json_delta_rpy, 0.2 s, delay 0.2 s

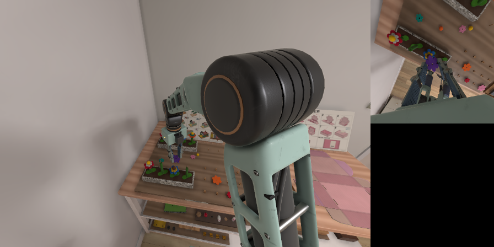R 399 301 219, -1 0 -100, 76 -65 -1, 34. Base. Camera 5 156 719, 79 19 -58, 23 -97 0

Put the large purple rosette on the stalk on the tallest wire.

{"arm": {"position": {"x": -4.2, "y": 28.6, "z": -4.4}, "rotation": {"roll": -0.4, "pitch": 0.2, "yaw": -5.0}, "grip": 0.22}}
